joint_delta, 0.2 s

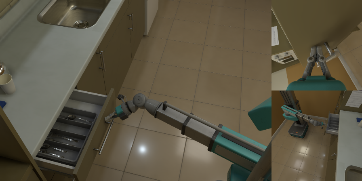R joints -72 114 121 58 -53 21, 183 833 71, -46 78 -42, 21 -37 -91, 0. Torso joints 397. Camera -565 440 1210, 63 20 -75, 27 -96 -3

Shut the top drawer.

R487526526494512509500
